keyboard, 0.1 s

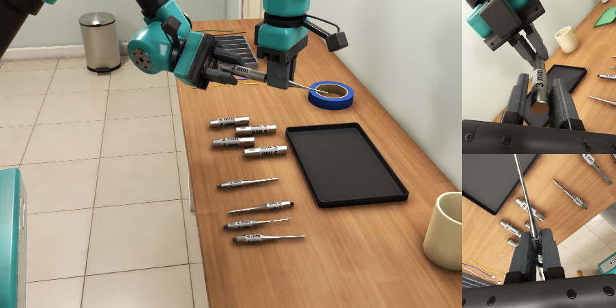R 91 349 750, 0 100 1, -50 1 -87, 11. L 5 354 801, 86 0 -51, -36 71 -61, 27. Camera 545, 0 56 83, 100 -1 0

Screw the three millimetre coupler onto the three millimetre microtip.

R> x11 L> k2 j1 x3
